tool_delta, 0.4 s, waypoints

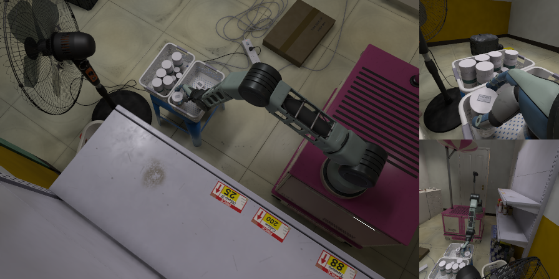R -192 1488 710, -63 77 -11, -17 0 99, 59, tips 13 5 105, 20 76 106, 5 76 105, -8 34 55, -18 33 50. Camera 2000, -3 95 31, 100 3 0

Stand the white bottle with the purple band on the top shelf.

R499500502500500500474t502527496i499484499m500485498r500500496l501500496
